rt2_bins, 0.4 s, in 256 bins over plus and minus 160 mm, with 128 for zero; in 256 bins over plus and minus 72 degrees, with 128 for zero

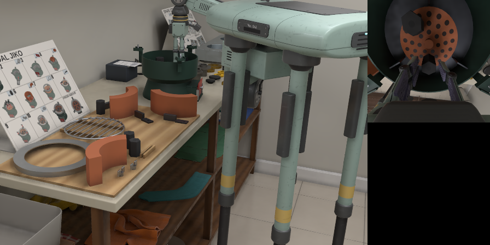R 702 -61 169, -2 -2 -100, 70 -71 0, 47. Base. Camera -934 1023 606, 78 -53 -35, -55 -83 3

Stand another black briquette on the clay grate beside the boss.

0 122 155 156 130 125 127 155 128 128 128
